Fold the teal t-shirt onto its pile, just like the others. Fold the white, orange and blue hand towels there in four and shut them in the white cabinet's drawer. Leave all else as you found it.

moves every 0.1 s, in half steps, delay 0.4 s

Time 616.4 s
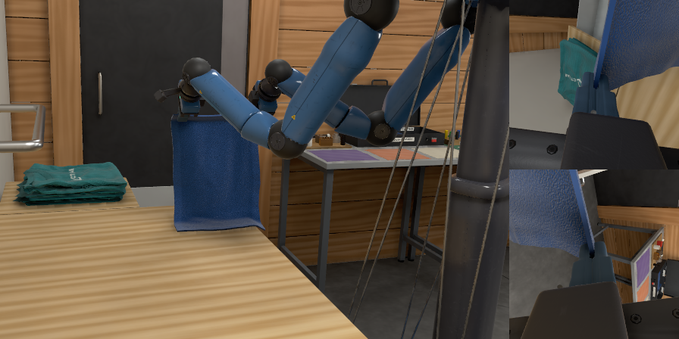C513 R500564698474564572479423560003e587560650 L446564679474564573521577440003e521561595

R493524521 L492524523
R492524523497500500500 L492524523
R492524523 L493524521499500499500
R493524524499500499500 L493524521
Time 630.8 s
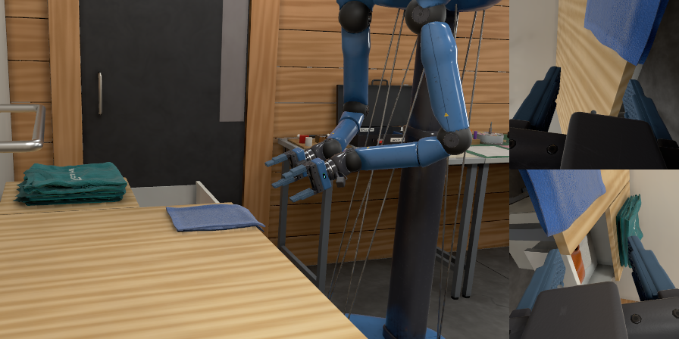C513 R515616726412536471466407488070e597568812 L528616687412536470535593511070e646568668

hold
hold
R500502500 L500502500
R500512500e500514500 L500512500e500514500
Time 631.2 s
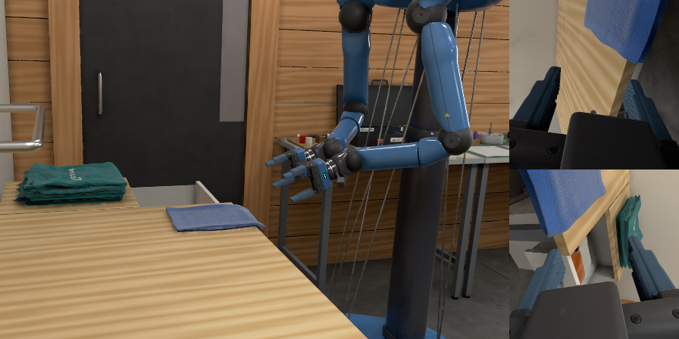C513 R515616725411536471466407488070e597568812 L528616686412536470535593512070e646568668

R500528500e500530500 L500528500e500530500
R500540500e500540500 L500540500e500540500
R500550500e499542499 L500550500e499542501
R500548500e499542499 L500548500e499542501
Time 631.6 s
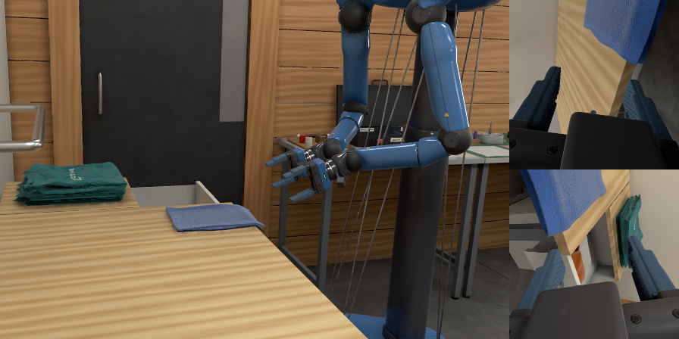C513 R515618726412536471466407488070e597569812 L528618687412536470535593512070e646569668

R500544500e499542499 L500544500e499540501
R500540500e500540500 L500540500e500540500
R500538500e500540500 L500538500e500540500
R500538500e500540500 L500538500e500540500
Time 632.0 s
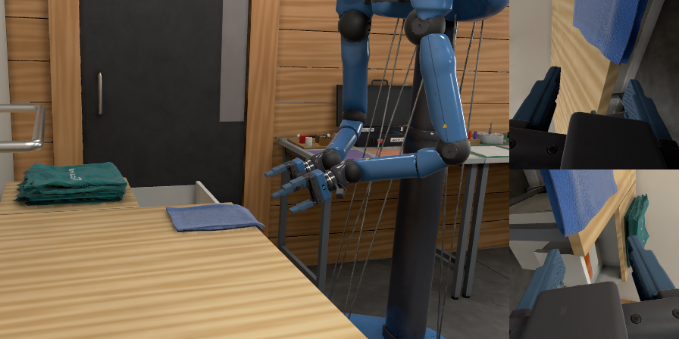C513 R515628726411536471466407488070e597579812 L528628687412536470535593512070e645578668

R500538500e500540500 L500538500e500540500
R500538500e500540500 L500538500e501540499
R500530500e500540503 L500532500e503540497
R500518500e501528504 L500518500e504528499
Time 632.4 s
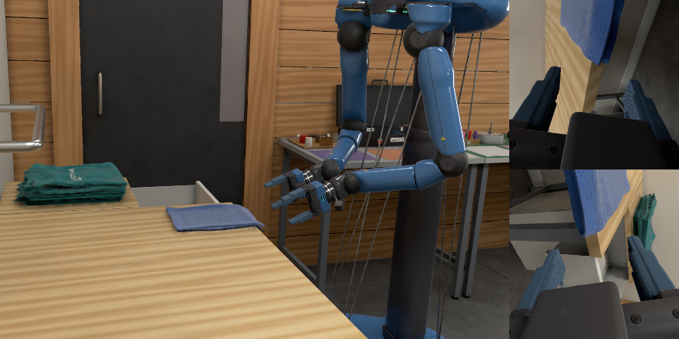C513 R515636726411536471466407488070e597585811 L528636687412536470535593512070e645585668

hold
hold
hold
R500500500
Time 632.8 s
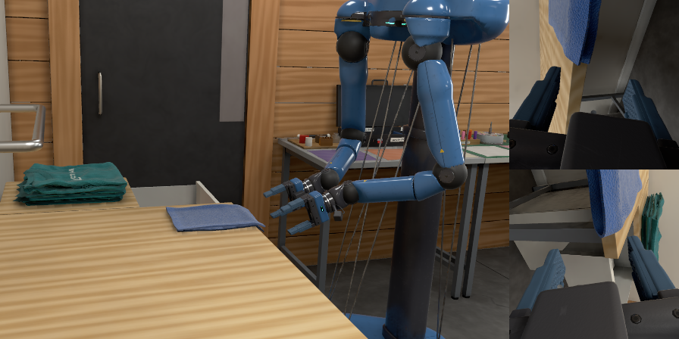C513 R515644726412536471466407488070e597596812 L528644687412537470535593512070e646595668

hold
R499500499499500501504 L497500500499500501504
R494500497499500504500 L494500500499500504500
R487500496497500509508 L489500497497500509508
R482500496497500511500 L482500496497500511500
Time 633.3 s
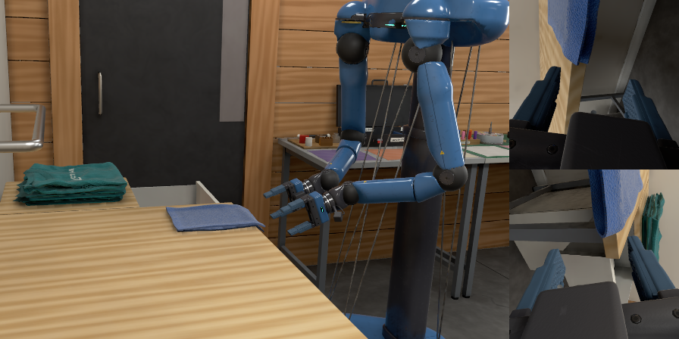C513 R515644726411536471466407488070e597596812 L528644687412536470535593512070e646595668

R479500493496500513504 L479500496496500513504
R477500492495498514500 L477500498495498514500
R479500493495498514500 L479500496495498514500
R479500493495498514500 L477500498496500516500
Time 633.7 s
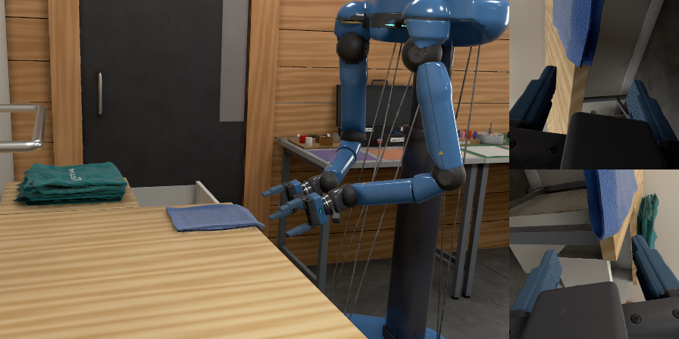C513 R512644725410531470471405490078e597596810 L525644686410531469529595510078e644596670

R479500493495500514500 L479500496496500516500
R479500490495500514500 L479498496495500514500
R477500492495500514500 L477500495495498514500
R476500493495498514500 L476500496495498514500
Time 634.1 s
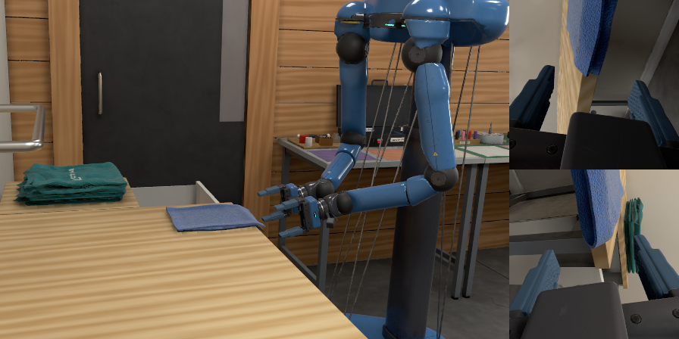C513 R508644724407521468480402493082e596597806 L521644685408521468520598507082e641597672

R476500493496498513500 L475500498496500513500
R473498491497500511500 L472500495496500510500
R470498491497500509500 L469498492499500507500
R466500489 L467498491499500504500
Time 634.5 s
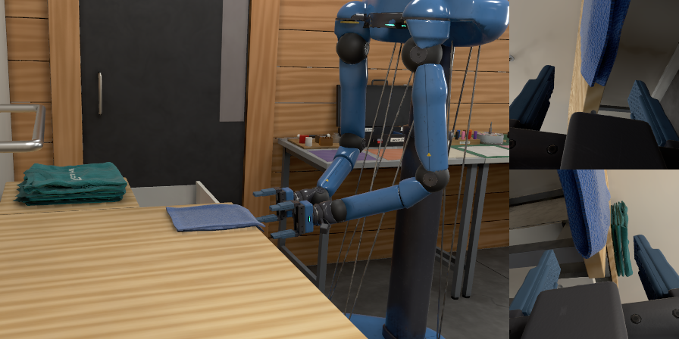C513 R502644722406507467493400498082e594599799 L515644684406507467507600502082e633599676

R469500492 L470500491
R476498493500500500500 L477500492
R486498495 L486500495
hold
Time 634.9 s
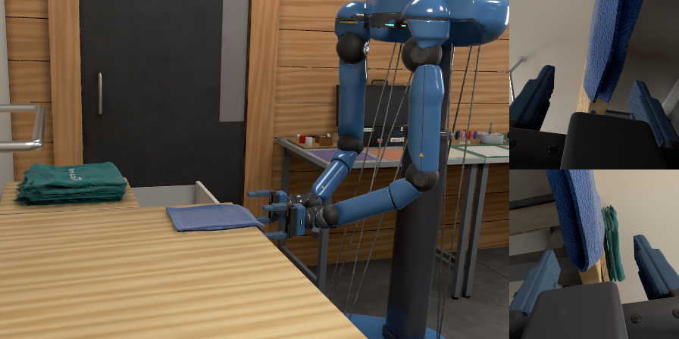C513 R496644720406501467499400500082e592600794 L509644683406501467501600501082e629600679

R500500500
hold
hold
hold
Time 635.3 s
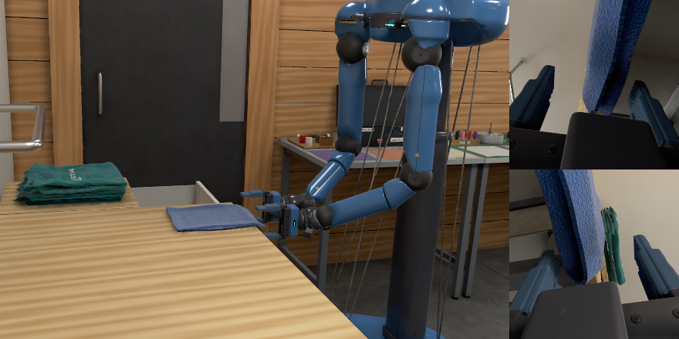C513 R492644718406501467499400500082e589600790 L504644681406500466500600500082e624600681

hold
R501500499
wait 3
R500500500499500501488 L500500500500500500488
hold
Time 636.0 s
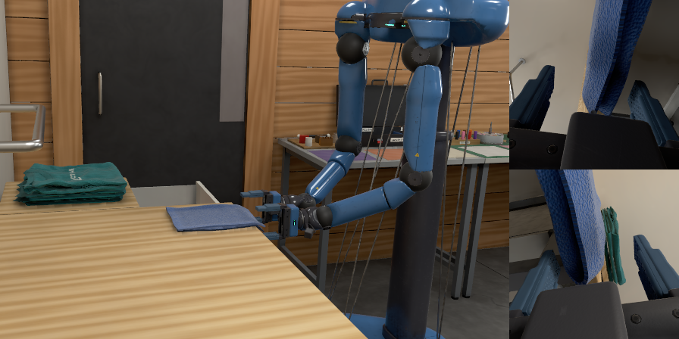C513 R492644718406501467499400500082e589600790 L505644682406501466501600500082e624600681

hold
hold
hold
hold
R500498500500500500488 L500498500500500500488
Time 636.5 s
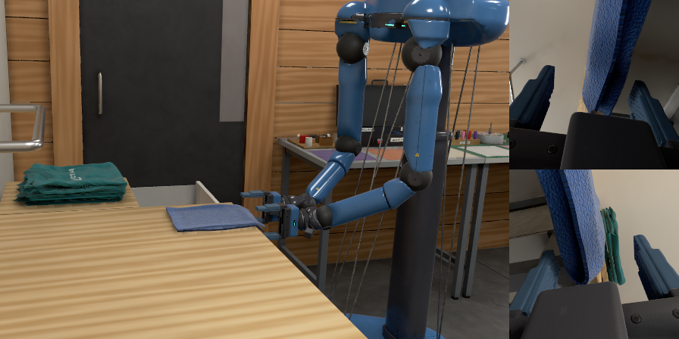C513 R492644718406500466500400500082e589600790 L505644681406501466501600500082e624600681

hold
R500500500 L500500500
hold
R500500500500500500490 L500500500500500500490
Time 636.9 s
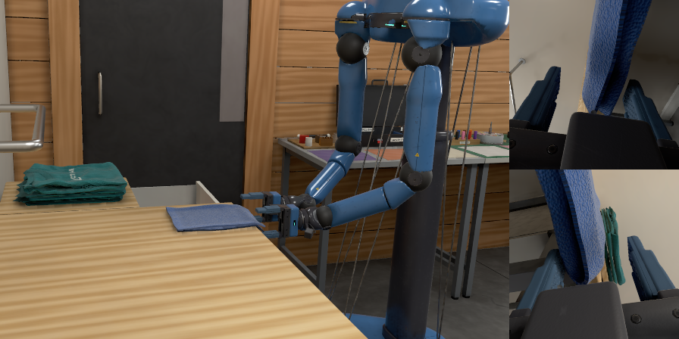C513 R492644718406500467500400500063e589600790 L505644682406501466501600500063e624600681

R501498501 L501498501
R504498501500500500490 L503498503500500500490
R504498501 L504498501
R504498501500500500491 L503498500500500503491
R506498503
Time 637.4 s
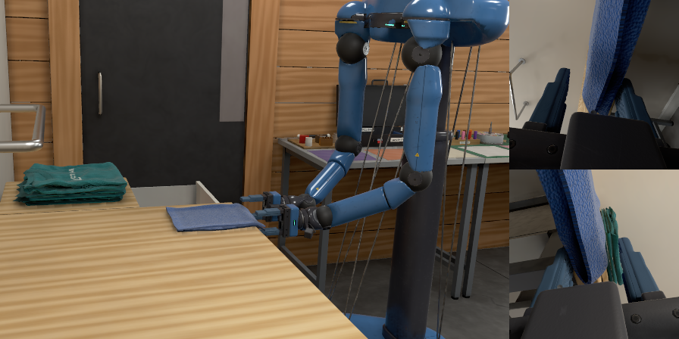C513 R492644718406500467500400500048e589600790 L505644681406501466501600500047e624600681

R504498501500500500490 L501498501500500500490
R504500501
hold
hold
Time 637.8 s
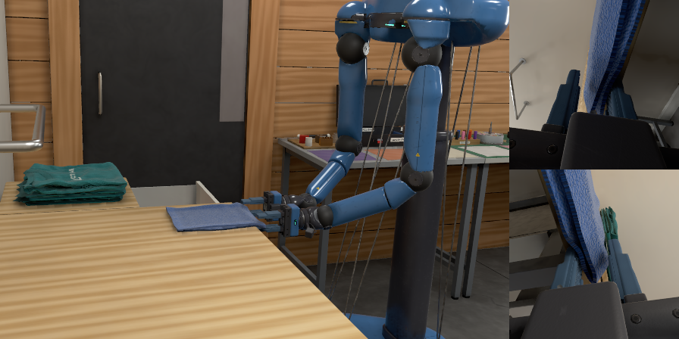C513 R493643718406500467500400500028e590600791 L505643682406500467500600500028e625600681

R500498500500500500491 L500498500500500500482
R500498500500500500491
R500500500500500500495
R500500500500500500495
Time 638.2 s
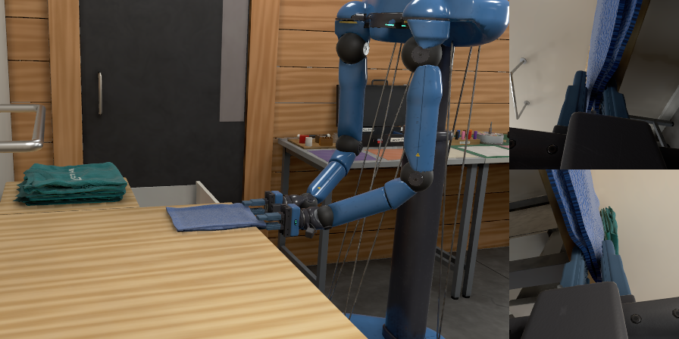C513 R493643719406500467500400500018e590600791 L506643682406500467500600500018e625600681

hold
hold
hold
hold
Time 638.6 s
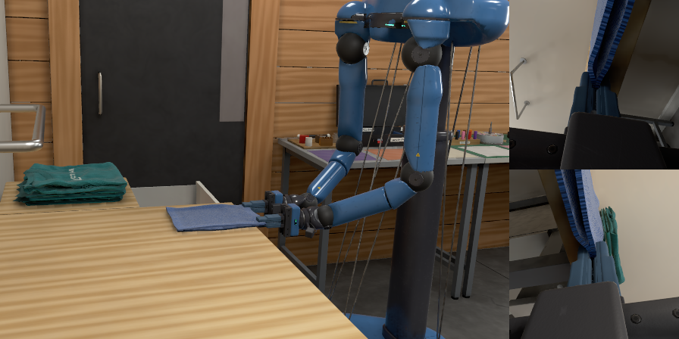C513 R493643719406500466500400500006e590600791 L505643682406500466500600500005e625600681

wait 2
R497492500501500499500 L501494499500500497500
R497486500501500496500 L501486499501500496500
R497478500503500494500 L499480499503500494500
R496474499504500493500 L499476499503500491500
R493472499504502490500 L497472497503500489500
R492468500505502489500 L494468497504500487500
R490464499505500489500 L493464496504500487500
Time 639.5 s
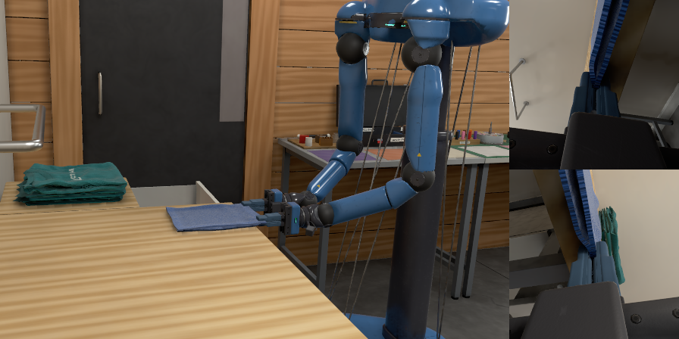C513 R493641719406503467497400499006e592600793 L505641682406502467502600501005e627600680

R490464499504500487500 L490462496504500487500
R489462497505500486500 L490464496505500486500
R489462497505500486500 L491464494505500486500
R489464497505502486500 L491464494505500486500
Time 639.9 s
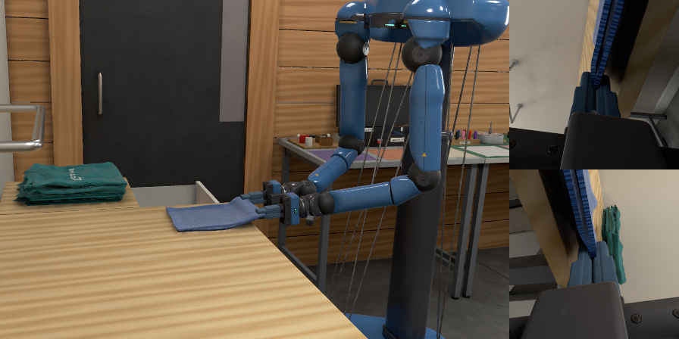C513 R491635718406510467491400496006e593600795 L505636681406510467510599503005e631600679

R489464497505502486500 L490464496505498486500
R489462497505500486500 L489462495504498484500
R489462497505500486500 L489460495504500484500
R487462496505500486500 L489460495504500487500
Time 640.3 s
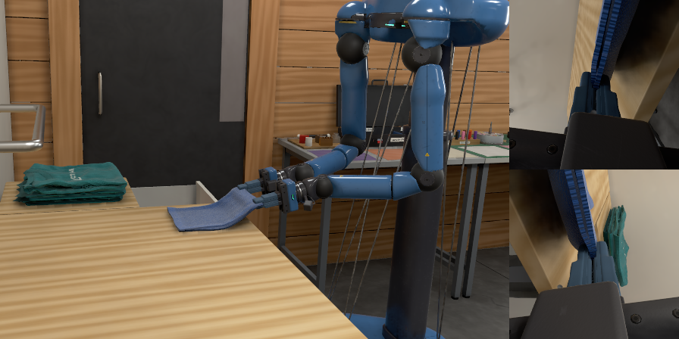C513 R489626718408522468479402492006e594599796 L502626680408522468521597507005e632600679

R487460496505500486500 L487460493504500487500
R486458497505500489500 L487458493504500487500
R486458497505502489500 L486458495504498487500
R486458497504502487500 L487458496503498489500
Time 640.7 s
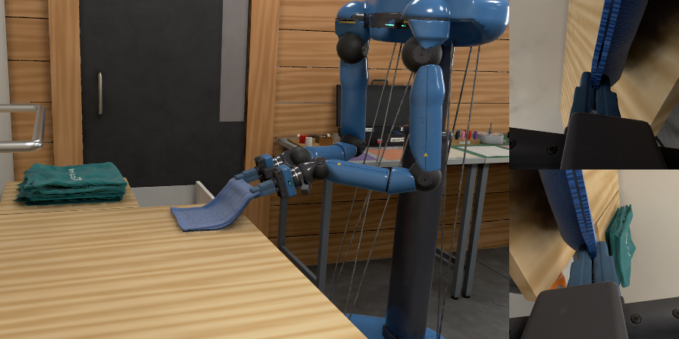C513 R486618717411533469469406489006e593600793 L500617680411533469532594511005e629600680

R486458497504500487500 L487456496503500489500
R486458497505500489500 L489458495505500489500
R487456496505500489500 L489458495505500489500
R489456497504502490500 L489456495504500487500
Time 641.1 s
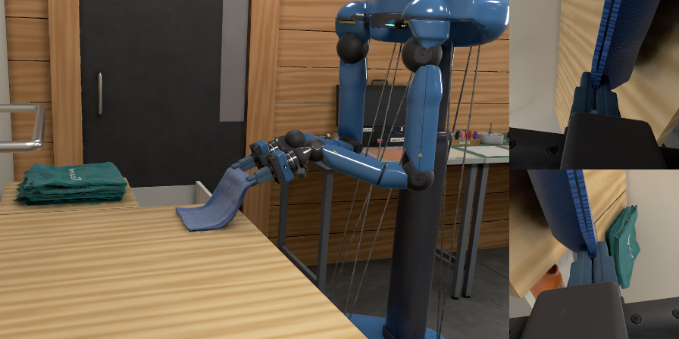C513 R483608716414542470460409486006e588600788 L497608679415542470540591514005e623600682

R489456497504502490500 L489456495503500489500
R490456499504500490500 L493456496503498491500
R494454500503500491500 L494454497503498491500
R497454500503502491500 L497452497503500491500
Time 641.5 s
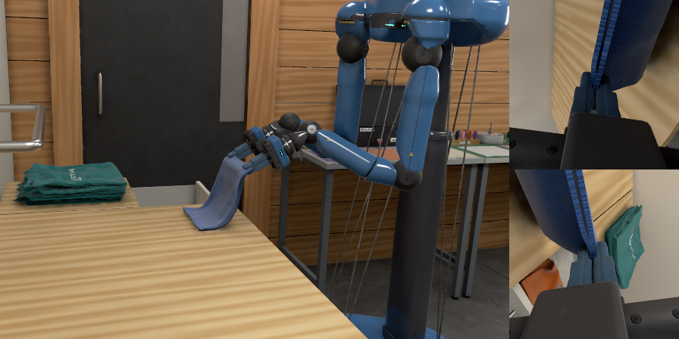C513 R481598715419551471453414482006e581600781 L494599678418550472548586517005e613600684

R497454500503502491500 L499454499503500491500
R497456500504500493500 L499456499503498491500
R497460500503500494500 L497460497501498493500
R497466500503500494500 L499466499503500494500
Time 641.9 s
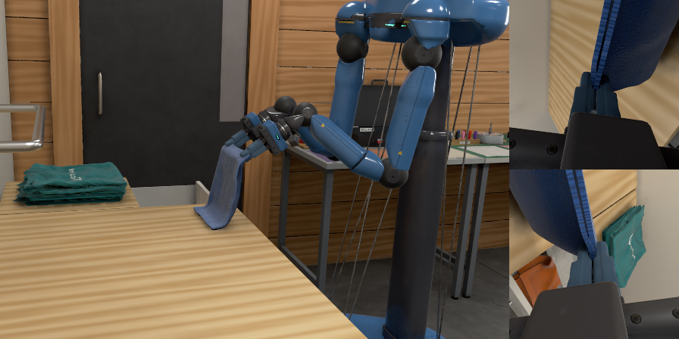C513 R479590714422556472447417481006e575600776 L492590677422556473553583519005e605599684

R499472501503502494500 L500472500501500496500
R499476501501502496500 L499476499501500496500
R499482501 L499482499
R499490501501500499500 L501490499
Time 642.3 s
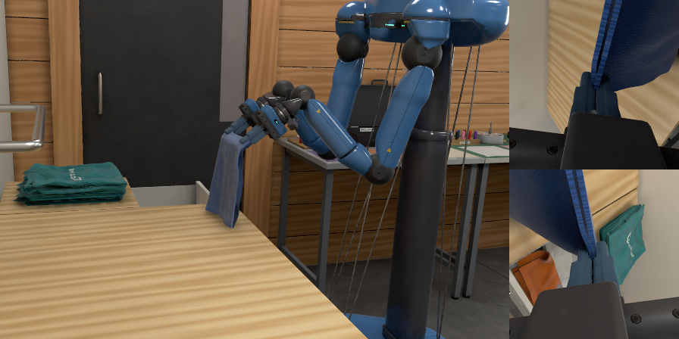C513 R478579714425561473443421479006e566597768 L492579677425561474558579520005e593597685

hold
hold
hold
L500500500
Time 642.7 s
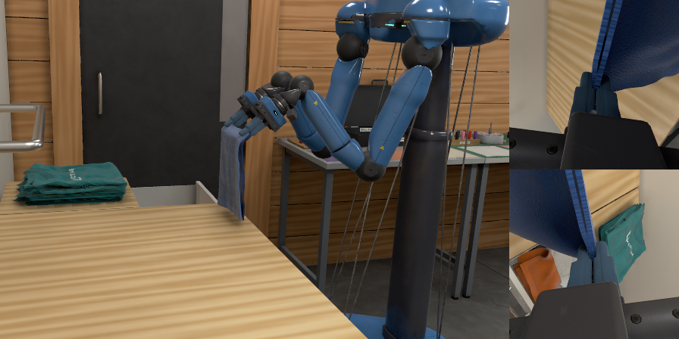C513 R478575714427563474440423479006e562595765 L491575677427563475560577521005e589595686

hold
hold
hold
hold
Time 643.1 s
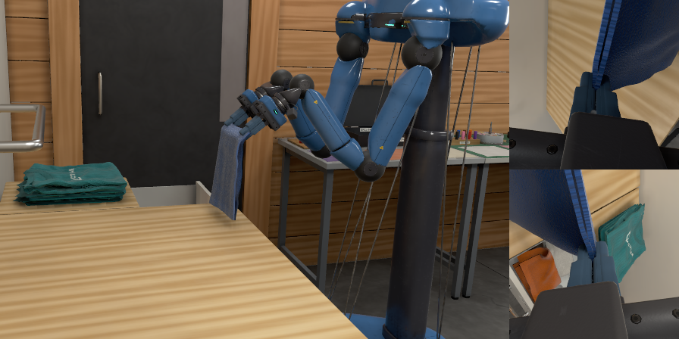C513 R478575714427564474440423478006e562595765 L492575677427563475560577521005e589595686

hold
hold
hold
hold
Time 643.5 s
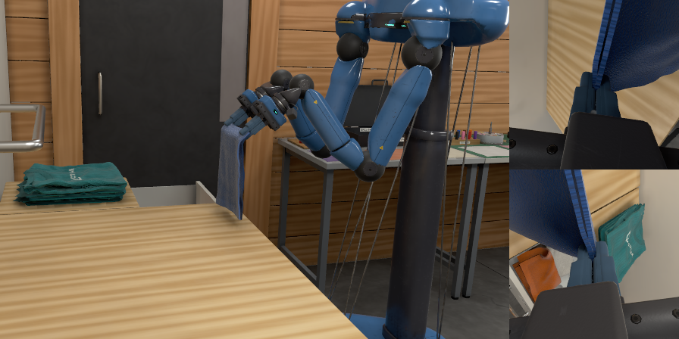C513 R478575714427564474440423478006e562595765 L491575677427563475560577521005e589595686

hold
hold
hold
hold
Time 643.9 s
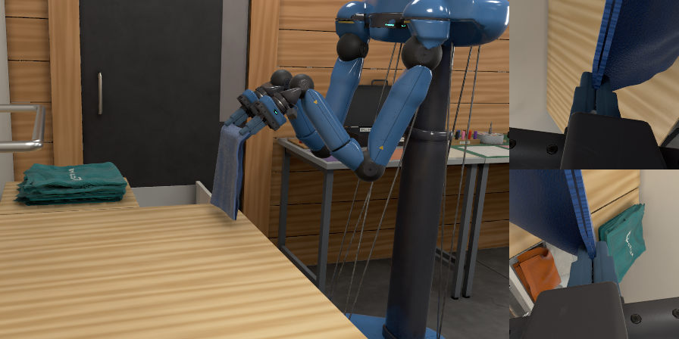C513 R478575714427564474440423478006e562595765 L491575677427563475560577521005e589595686

hold
hold
hold
hold
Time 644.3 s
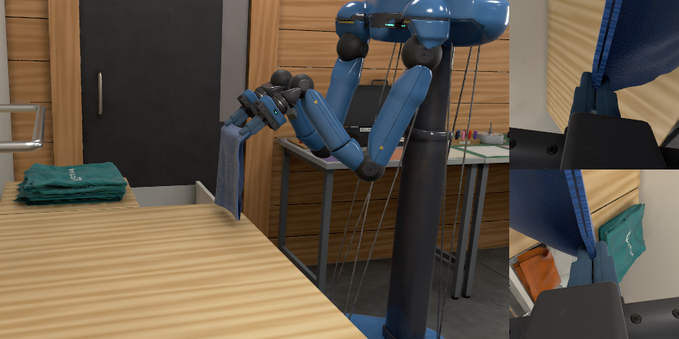C513 R478575714427564474440423478006e562595765 L491575677427563475560577521005e589595686

hold
hold
hold
hold
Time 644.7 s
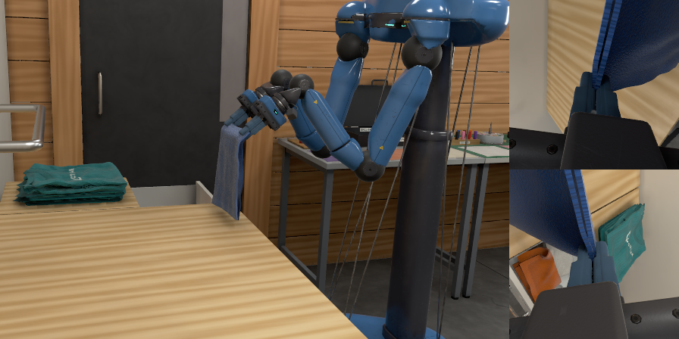C513 R478575714427564474440423478006e562595765 L491575677427563475560577521005e589595686

hold
hold
hold
hold
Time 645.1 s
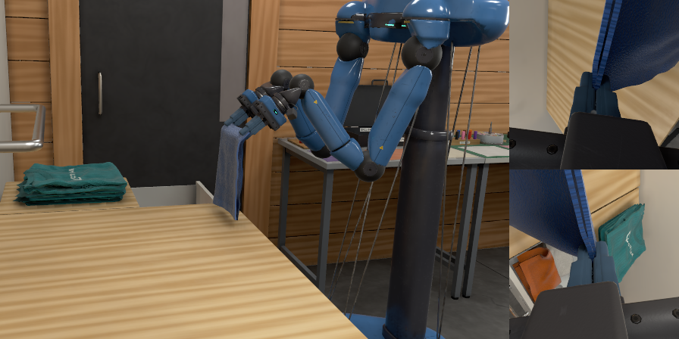C513 R478575714427564474440423478006e562595765 L491575677427563475560577521005e589595686

hold
hold
hold
hold
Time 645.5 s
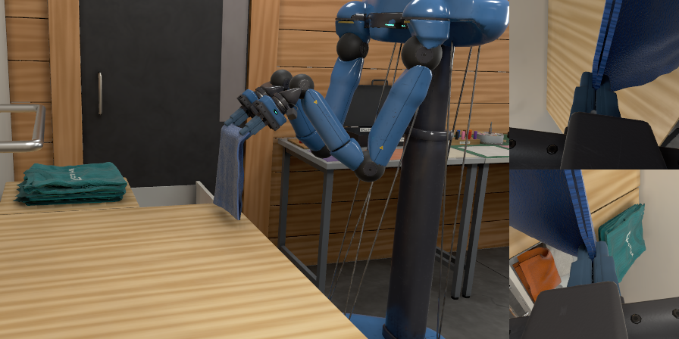C513 R478575714427564474440423478006e562595765 L491575677427563475560577521005e589595686

hold
hold
hold
hold
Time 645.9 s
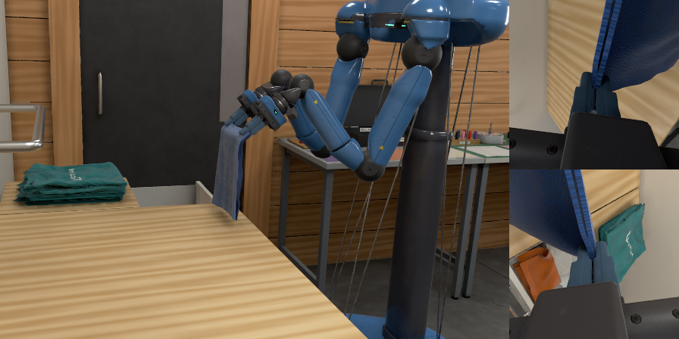C513 R478575714427564474440423478006e562595765 L491575677427563475560577521005e589595686

hold
hold
hold
hold
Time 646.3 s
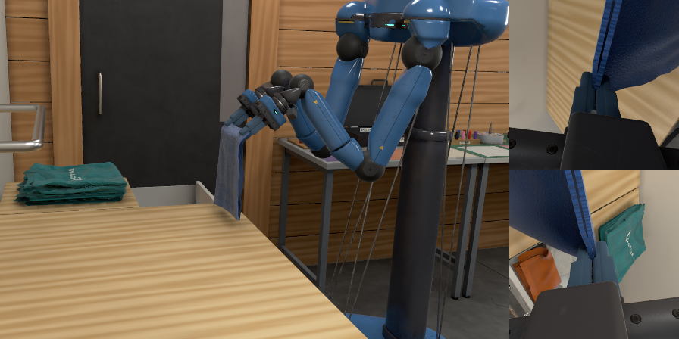C513 R478575714427564474440423478006e562595765 L491575677427563475560577521005e589595686

hold
hold
hold
B500498500
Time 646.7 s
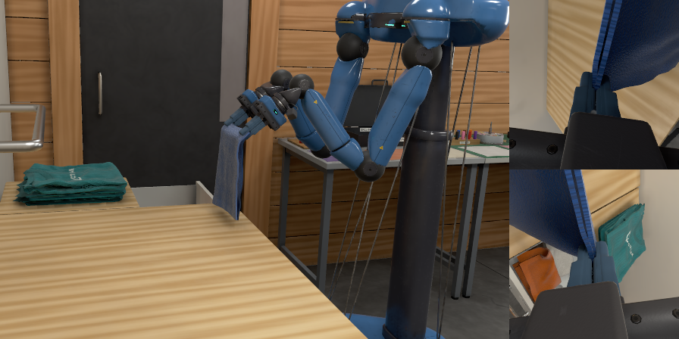C513 R478575714427564474440423478006e562595765 L491575677427563475560577521005e589595686

B501492500
R500500503 B503482501
B504472501
B505463501
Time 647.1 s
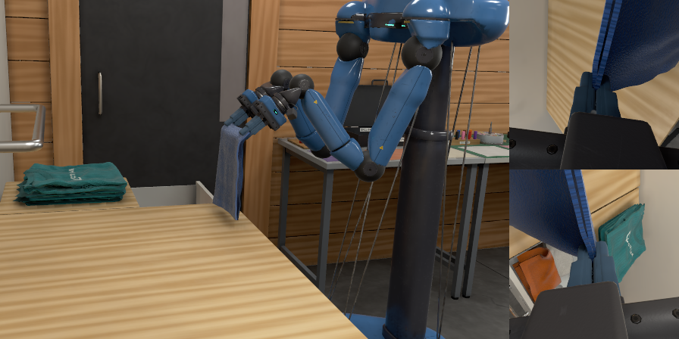C513 R478575714427564474440423478006e562595765 L491575677427563475560577521005e589595686

B506455500
B508448501
B509444501
B509441502
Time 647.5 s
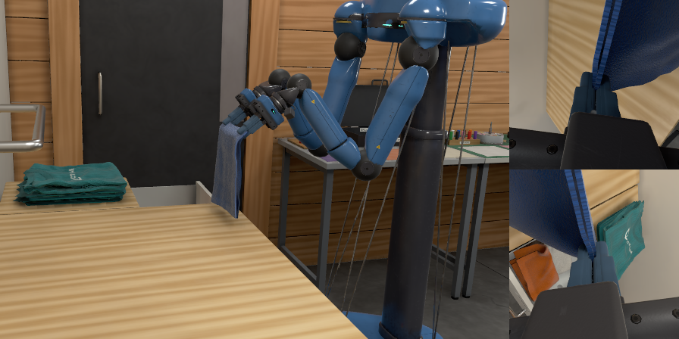C513 R476574719427564474440423478006e559595771 L489575682427563475560577521005e586595692

B509438502
B509436502
L501498501 B509436501
B509438501
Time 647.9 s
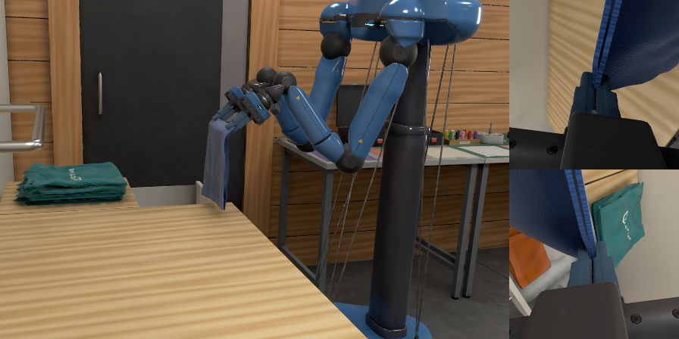C513 R465574740427564474440423478006e548595791 L478575703427563474560577521005e576595712

B509441501
B508445501
B507451501
B506458501
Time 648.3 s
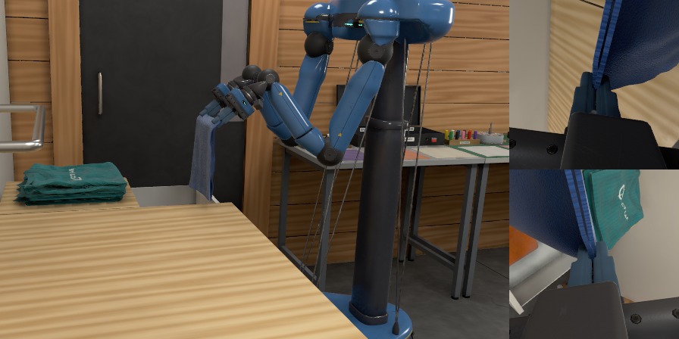C513 R450575768428564474440423478006e532595823 L464575731427563474560577521005e560595744

B505466501
B503474501
B502483500
B501493500
